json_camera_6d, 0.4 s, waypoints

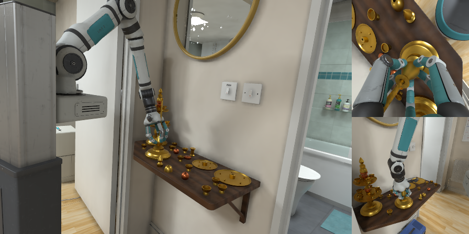R -89 122 1076, 25 97 -1, -51 14 85, 34, tips 0 -26 145, 23 -8 145, 14 21 146, -15 20 145, -24 -7 146. Base. Camera 384, 9 -98 -16
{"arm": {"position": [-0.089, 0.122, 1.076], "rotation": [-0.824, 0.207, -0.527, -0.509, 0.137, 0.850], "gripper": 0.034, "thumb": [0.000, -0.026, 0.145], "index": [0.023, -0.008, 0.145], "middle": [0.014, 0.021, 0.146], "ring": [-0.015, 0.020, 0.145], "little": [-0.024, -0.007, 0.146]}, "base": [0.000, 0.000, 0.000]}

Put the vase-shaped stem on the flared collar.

{"arm": {"position": [-0.089, 0.122, 1.076], "rotation": [-0.824, 0.207, -0.527, -0.509, 0.138, 0.850], "gripper": 0.032, "thumb": [0.000, -0.027, 0.145], "index": [0.024, -0.008, 0.145], "middle": [0.014, 0.021, 0.146], "ring": [-0.015, 0.020, 0.146], "little": [-0.024, -0.007, 0.146]}, "base": [0.000, 0.000, 0.000]}
